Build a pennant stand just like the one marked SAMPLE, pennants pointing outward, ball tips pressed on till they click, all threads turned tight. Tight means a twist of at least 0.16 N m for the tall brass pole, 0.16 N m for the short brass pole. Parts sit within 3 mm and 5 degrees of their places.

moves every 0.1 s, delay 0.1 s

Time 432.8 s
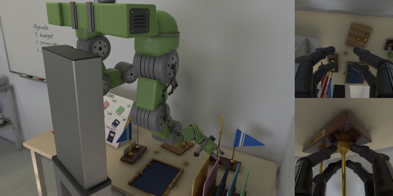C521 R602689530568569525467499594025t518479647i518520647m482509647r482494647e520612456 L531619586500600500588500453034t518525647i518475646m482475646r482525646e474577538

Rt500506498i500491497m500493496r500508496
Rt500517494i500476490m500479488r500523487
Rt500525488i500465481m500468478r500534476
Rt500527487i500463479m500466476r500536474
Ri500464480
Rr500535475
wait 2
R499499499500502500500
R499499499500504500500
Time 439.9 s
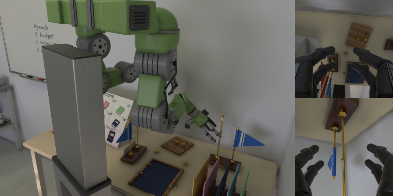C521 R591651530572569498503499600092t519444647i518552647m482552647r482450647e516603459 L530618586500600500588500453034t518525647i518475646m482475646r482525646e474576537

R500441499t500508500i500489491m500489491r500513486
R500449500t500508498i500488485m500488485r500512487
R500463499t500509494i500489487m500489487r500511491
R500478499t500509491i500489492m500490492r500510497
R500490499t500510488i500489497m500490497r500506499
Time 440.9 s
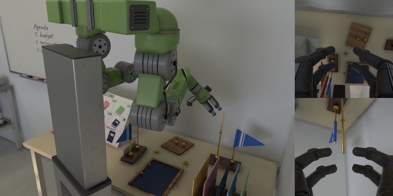C521 R591622530572569497504500600034t519473631i518522631m482523631r482479631e517595461 L531619586500600500588500453034t518525647i518475646m482475646r482525646e474576537

B495513516
Rt500499500 B492523528
R494497502t500501499i500495499m500496499r500504499 B488532540
Rt500501500i500499500m500500501r500499500 B484541551
Rt500502499i500497499m500498499r500502499 B481549559
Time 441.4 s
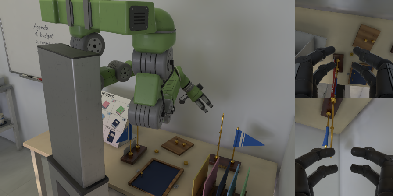C521 R579622542572569503497499600026t518477630i518520630m482519630r482481630e509595469 L515618594499600500591501459034t518525647i518475646m482475646r482525646e460576542

Rt500502500i500502500m500502500r500498500 B479554566
B477558572
Ri500502501 B475560575
B475561577
B475560576
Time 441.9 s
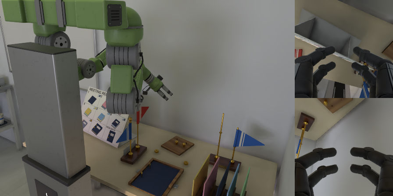C521 R527622581570569520473500596023t518480630i518519630m482520630r482480630e478595493 L452619617500600500598500482034t518525647i518475646m482475646r482525646e413576552

B476558574
B477555569
B480550563
B483544554
B486536545
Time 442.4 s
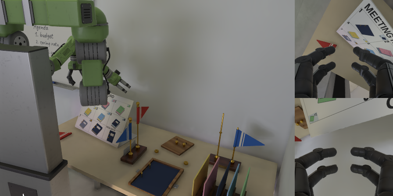C521 R464622607563569537449500586024t518480630i518520631m482520630r482480630e440595509 L382619622500600500600500508034t518525647i518475646m482475646r482525646e362576550

B490527534
B494518522
B498508510
hold
hold
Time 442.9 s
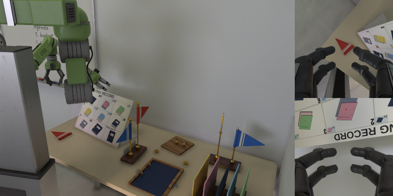C521 R436622612558569543440500580024t518480630i518520631m482520630r482480630e422595513 L353619618500600500598500519034t518525647i518475646m482475646r482525646e341576545

hold
hold
hold
hold
hold
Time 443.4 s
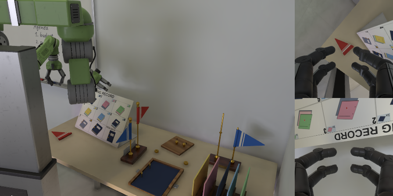C521 R437622613558569544440500580024t518480630i518520631m482520630r482480630e423595513 L355618619500600500598500519034t518525647i518475646m482475646r482525646e341576545

hold
hold
hold
R497501494502503504500
R491503489505508508500
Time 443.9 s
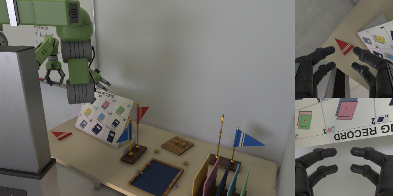C521 R437622613558569543440500580024t518480630i518520631m482520630r482480630e422595513 L355619619500600500598500519034t518525647i518475646m482475646r482525646e341576545

R485506482509514514500
R480509477512520519500
R476511473512525523500
R474513473512527524500
R473515475511528524500
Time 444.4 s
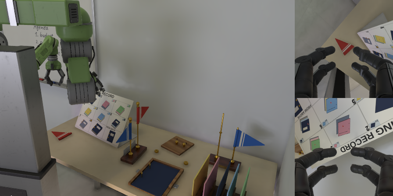C521 R429626603550577540468474591024t518480630i518520631m482520630r482480630e423595508 L354619619500600500598500519034t518525647i518475646m482475646r482525646e341576545

R471516477511529524500
R470517481509531524500
R468519484508531523500
R467521487506532522500
R466523489505532521500
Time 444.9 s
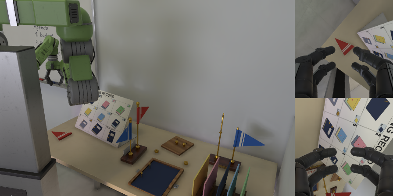C521 R414635592533589532532458585024t518480630i518520631m482520630r482480630e423594503 L354619619500600500598500519034t518525647i518475646m482475646r482525646e341576545

R466525493504533521500
R466527496504533520500
R466529499502534520500
R466531501501534519500
R468533503500535518500
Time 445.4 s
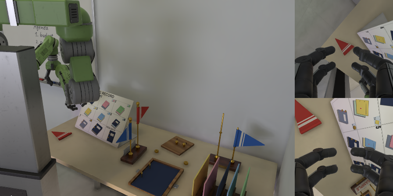C521 R396649588516596522585475547024t518480630i518520631m482520630r482480630e421593506 L354619619500600500598500519034t518525647i518475646m482475646r482525646e341576545

R469534504499535517500
R471536505498535517500
R473538505497535517500
R476538505495534515500
R478536505495531514500
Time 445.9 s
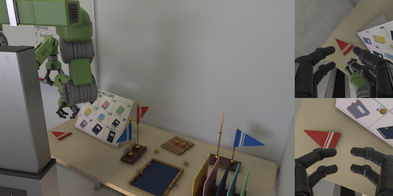C521 R379667590498599513599504486024t518480630i518520631m482520630r482480630e416595514 L354619619500600500598500519034t518525647i518475646m482475646r482525646e341576545

R484527504496524510500
R490518502497516507500
R496508501499508504500
hold
hold
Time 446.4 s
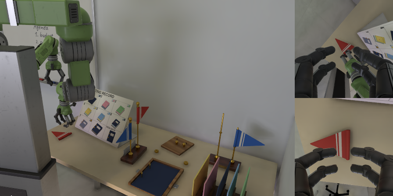C521 R371680592487599507585515450024t518480630i518520631m482520630r482480630e413596521 L354619619500600500598500519034t518525647i518475646m482475646r482525646e341576545

hold
R501506500
R501514500
R501524499
R501530499
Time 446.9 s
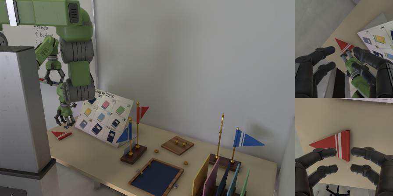C521 R371683592487599508585515450024t518480630i518520631m482520630r482480630e413597522 L354619619500600500598500519034t518525647i518475646m482475646r482525646e341576545

R501532499
R501528499
R501522499
R501515498
R500509499
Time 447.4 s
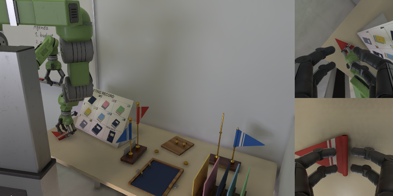C521 R371698592487599507585515450024t518480630i518520631m482520630r482480630e410600526 L354619619500600500598500519034t518525647i518475646m482475646r482525646e341576545

R500506499
hold
hold
hold
hold
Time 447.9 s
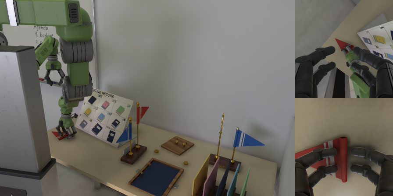C521 R371701592487599508585515450024t518480630i518520631m482520630r482480630e410601527 L354619619500600500598500519034t518525647i518475646m482475646r482525646e341576545

R500500499
R501500498
R501500498
R501500499
R500500500
hold
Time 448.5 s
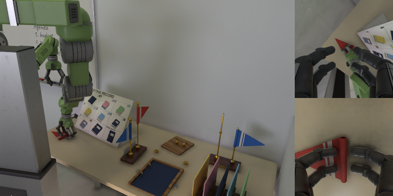C521 R371701592487599508585515450024t518480630i518520631m482520630r482480630e410601527 L354619619500600500598500519034t518525647i518475646m482475646r482525646e341576545

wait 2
Rt500505501i500495500m500495501r500504501
hold
R501500498i500495500m500495500r500505500
Rt500503500i500495500m500494500r500505500
Ri500500499m500494500r500505500
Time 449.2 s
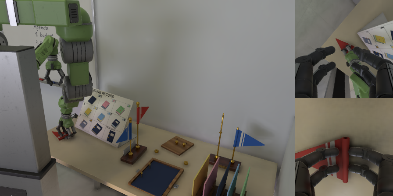C521 R371701592487599508585516450015t519485631i518516631m482516631r482484631e410601527 L354619619500600500598500519034t518525647i518475646m482475646r482525646e341576545

Rt500503500m500499500r500505500
Rt500503500r500505500
Rt500503500i500501500r500505500
Rt500503500
Rt500503501r500499501
Rt500503500
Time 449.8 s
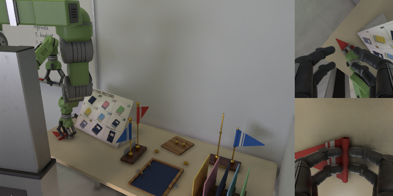C521 R371701592487599508585516450010t519490630i518516630m482515631r482491630e410601527 L354619619500600500598500519034t518525647i518475646m482475646r482525646e341576545

R501501498t500503500
Rt500503500
Rt500499500i500497499m500496498r500503499
R501500498t500500499i500494498m500493497r500506498
hold
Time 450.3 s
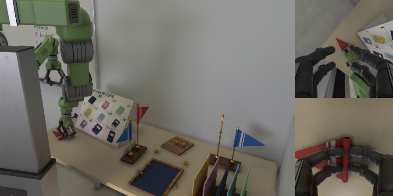C521 R371701592487599508585516450008t519493630i518516630m482515631r482490630e410601527 L354619619500600500598500519034t518525647i518475646m482475646r482525646e341576545

R500501499i500496498m500495497r500505498
Rt500502498i500496498m500494497r500506497
R501500499t500503499i500495498
Rt500504498i500495497m500492496r500507496
Ri500494497r500508496
hold
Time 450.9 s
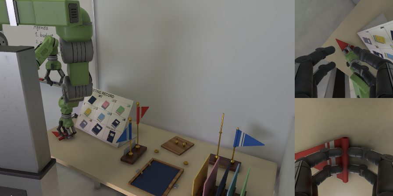C521 R371701592487599508585515450007t518491630i518514630m482514631r482491630e410601527 L354619619500600500598500519034t518525647i518475646m482475646r482525646e341576545

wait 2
R500498499
R500496499
R500493499
R500491499
R500489498
R500486499
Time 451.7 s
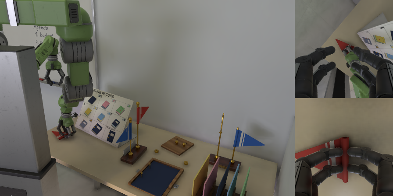C521 R371699592487599508585515450007t519491630i518514630m482514631r482491630e410601526 L354619619500600500598500519034t518525647i518475646m482475646r482525646e341576545

R501483499
R501480500
R501482499
R500486499
R500492499
